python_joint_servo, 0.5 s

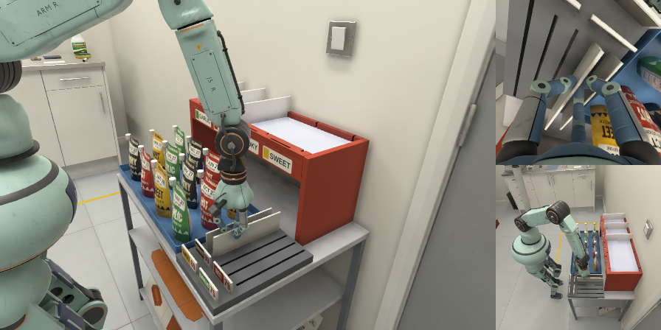R joints 30 53 105 9 18 -128, 400 -242 76, 0 0 -100, 1 100 0, 0, tips 0 -12 146, 6 4 145, -5 4 146. Torso joints 306. Base. Camera 57 -773 571, 52 73 -44, 82 -58 2
arm.servo_j([0.516, 0.917, 1.826, 0.158, 0.315, -2.228])
arm.gripper.move(0.000)
arm.move_thumb(0.000, -0.012, 0.146)
arm.move_index(0.006, 0.004, 0.145)
arm.move_middle(-0.005, 0.004, 0.146)
torso.move(0.306)
base.move(0.000, 0.000, 0.000)

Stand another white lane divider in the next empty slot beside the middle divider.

arm.servo_j([0.531, 0.690, 1.923, 0.120, 0.435, -2.201])
arm.gripper.move(0.013)
arm.move_thumb(0.000, 0.007, 0.135)
arm.move_index(-0.015, -0.009, 0.129)
arm.move_middle(0.016, -0.009, 0.128)
